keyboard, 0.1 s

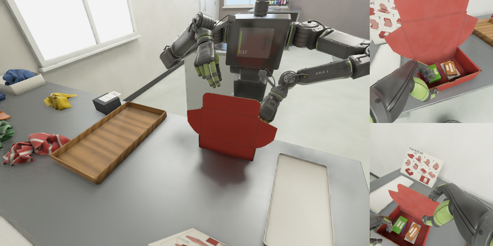R 101 280 616, 32 92 -22, -34 -11 -94, 50, tips 15 13 125, 24 78 125, 6 78 125, -10 40 66, -21 39 60. L 256 496 649, -44 86 26, 41 -6 91, 27, tips 15 -26 124, 24 -67 125, 6 -68 125, -10 -40 66, -21 -39 60. Base. Camera 1450, -3 60 80, 100 6 0

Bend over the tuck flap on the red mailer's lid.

R> d1 s14 e1 l1 x8 thumb 0 1 0 index 0 -1 0 middle 0 -2 0
